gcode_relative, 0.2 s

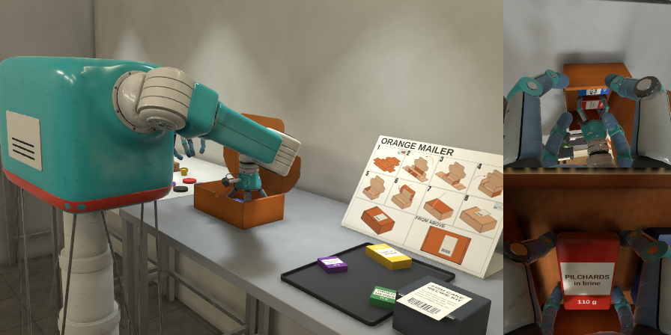R 484 -61 19, 0 0 -100, 76 65 0, 85, tips 0 -49 123, 50 0 123, 0 50 123, -49 0 123. L 453 183 166, 13 -34 -93, 73 66 -14, 56, tips 0 35 123, 35 0 123, 0 -35 123, -35 0 123. Base. Camera -454 -991 448, 70 68 -21, 71 -71 4

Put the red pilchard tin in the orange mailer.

T1 G91 G1 X0.0 Y0.0 Z0.0 A0.0 B0.0 C0.0 S89.7
T1 M100 (thumb) 0.0 -3.1 0.0
T1 M100 (index) 3.1 0.0 -0.1
T1 M100 (middle) 0.0 3.1 0.0
T1 M100 (ring) -3.1 0.0 -0.1
T2 G91 G1 X0.0 Y0.0 Z0.0 A0.0 B0.0 C0.0 S56.6
